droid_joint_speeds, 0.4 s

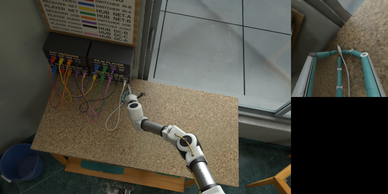R joints 65 -11 -122 45 21 -35 -83, 764 234 19, 73 24 -64, -61 -20 -76, 17, tips 0 -15 200, 13 8 199, -13 8 199. Torso joints 446. Base. Camera 43 148 1419, 45 -2 -89, 12 -99 8

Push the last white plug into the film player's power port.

[-0.04, -0.05, -0.02, -0.12, 0.02, 0.06, -0.02, 0.90, 0.000, 0.000, 0.000, 0.000, 0.000, 0.000, 0.000, 0.000, 0.000, 0.000, 0.000, 0.000, 0.000]
